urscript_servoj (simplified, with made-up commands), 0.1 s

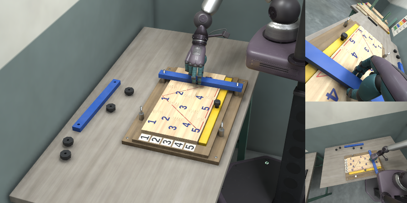R joints 37 63 52 125 -24 19 -80, 326 163 58, -2 2 -100, -21 98 2, 34, tips 17 21 126, 22 70 127, 3 70 126, -10 40 66, -21 39 59. Torso joints 786. Base. Camera -345 1691 1148, 41 -70 -59, -87 -49 -2
servoj([0.6435, 1.0933, 0.9044, 2.1770, -0.4142, 0.3326, -1.3961])
rq_move(164)
set_thumb([0.017, 0.021, 0.126])
set_index([0.022, 0.070, 0.127])
set_middle([0.003, 0.070, 0.126])
set_ring([-0.010, 0.040, 0.066])
set_little([-0.021, 0.039, 0.059])
set_torso([0.786])
set_base([0.000, 0.000, 0.0000])

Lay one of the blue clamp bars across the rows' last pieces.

servoj([0.6510, 1.0841, 0.9170, 2.1786, -0.4096, 0.3469, -1.3957])
rq_move(120)
set_thumb([0.016, 0.013, 0.124])
set_index([0.022, 0.080, 0.126])
set_middle([0.005, 0.078, 0.126])
set_little([-0.021, 0.040, 0.060])
